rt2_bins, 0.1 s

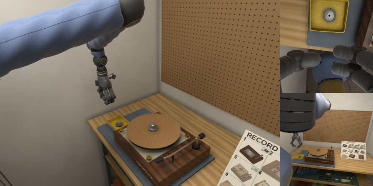R 742 -53 225, 0 1 -100, -21 -98 -1, 17, tips 0 -21 159, 15 19 160, -15 19 160. Base. Camera 121 -862 796, 67 58 -47, 63 -77 -5

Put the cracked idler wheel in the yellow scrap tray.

1 128 128 128 128 128 128 226 128 128 128 128 128 128 128 128 128 128 128 128
